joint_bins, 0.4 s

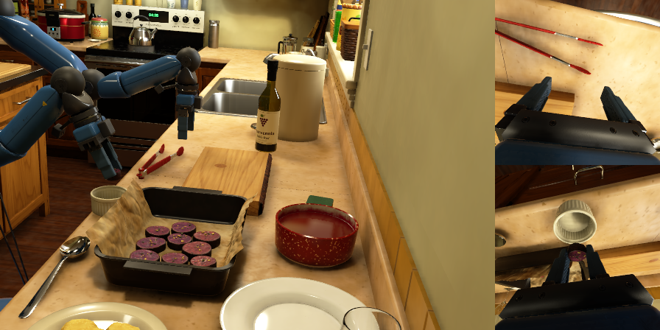R joints 2 23 115 1 -111 -2, 595 -232 1021, 45 -1 -89, 0 100 -1, 34. L joints 0 49 66 0 -115 0, 682 216 1003, 0 0 -100, 0 100 0, 94. Torso joints 667. Camera 1006 -1408 1478, -7 94 -33, 99 10 7

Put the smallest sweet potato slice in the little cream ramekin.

127 128 120 127 127 128 83 128 128 129 128 127 128 255 128
